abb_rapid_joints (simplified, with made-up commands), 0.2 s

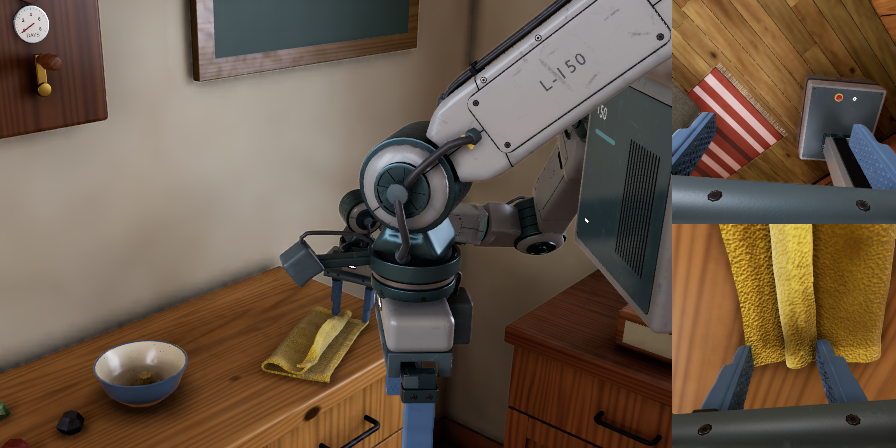R joints -3 44 108 -138 97 -54, 443 -466 27, 6 -3 -100, 92 -39 7, 51. L joints -18 144 122 131 -48 25, 450 378 351, 0 0 -100, 0 -100 0, 110. Torso joints 821. Camera 533 936 730, -4 -94 -35, -100 4 1
T_ROB_R: MoveAbsJ [-2.7,43.8,108.3,-138.1,97.2,-54.4], v10, fine, tool0;
T_ROB_R: g_MoveTo 50.8;
T_ROB_L: MoveAbsJ [-17.7,144.1,122.1,131.3,-48.1,24.7], v10, fine, tool0;
T_ROB_L: g_MoveTo 110.0;
Set_torso [821.2];

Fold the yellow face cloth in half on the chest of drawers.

T_ROB_R: MoveAbsJ [-7.5,46.1,112.9,-136.7,95.3,-50.7], v100, fine, tool0;
T_ROB_L: MoveAbsJ [-17.6,144.0,122.2,131.2,-48.2,24.9], v10, fine, tool0;
